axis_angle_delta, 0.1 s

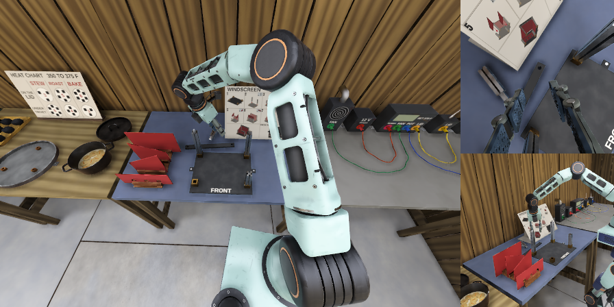R 522 312 159, 24 -28 -93, -57 -82 10, 44. Head 11 54. Camera -9 149 727, 58 11 -81, 19 -98 0

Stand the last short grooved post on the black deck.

position: 3.7 1.9 0.1; rotation: 0.38 0.34 0.86 9.8
